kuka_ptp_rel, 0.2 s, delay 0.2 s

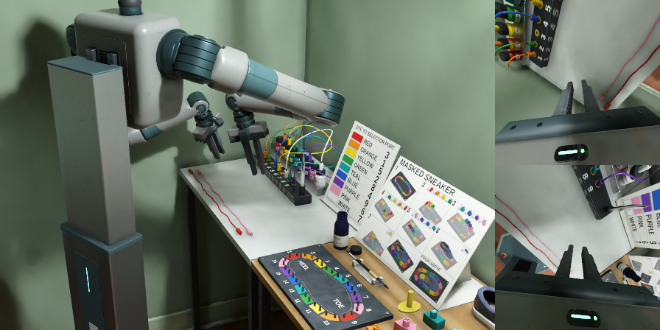R joints 63 27 -97 121 56 -102 75, 444 -136 975, 10 -25 -96, 34 -90 27, 21. L joints 14 17 -28 109 7 -91 -53, 586 187 913, 44 3 -90, -89 -10 -44, 21. Torso joints 927. Base. Camera -1036 -1377 1813, 69 61 -39, 66 -75 -1

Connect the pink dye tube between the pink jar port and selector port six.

R: PTP_REL {A1 -0.32, A2 -0.79, A3 -3.57, A4 -2.03, A5 4.28, A6 0.41, A7 -7.59}
L: PTP_REL {A1 0.98, A2 1.35, A3 -4.56, A4 -0.47, A5 -4.09, A6 -3.38, A7 -3.47}
